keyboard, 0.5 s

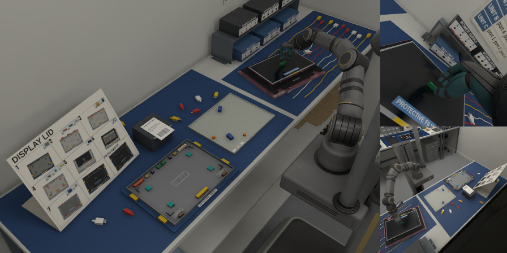R 449 1084 1642, -5 100 7, -58 -8 81, 16, tips 13 25 105, 18 54 106, 4 53 105. Base. Camera 1169, 0 68 73, 100 0 0

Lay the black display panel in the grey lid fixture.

> a2 f21 w2
